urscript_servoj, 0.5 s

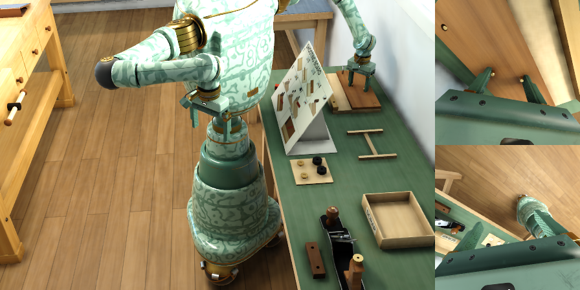R joints 108 86 -95 128 -124 118 -96, 329 -380 298, -1 0 -100, -99 -15 1, 110. L joints 65 90 -104 101 95 -55 -58, 282 530 42, 0 0 -100, -100 -4 0, 67. Torso joints 389. Base. Camera 1265 -1197 1157, -60 54 -59, 69 72 -4
servoj([1.8768, 1.5024, -1.6642, 2.2366, -2.1645, 2.0579, -1.6797]) # right
rq_move(0) # right
servoj([1.1347, 1.5694, -1.8078, 1.7551, 1.6505, -0.9669, -1.0207]) # left
rq_move(99) # left
set_torso([0.389])
set_base([0.000, 0.000, 0.0000])

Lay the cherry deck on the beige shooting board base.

servoj([1.1343, 1.5714, -1.8071, 1.7565, 1.6512, -0.9676, -1.0217]) # left
rq_move(62) # left
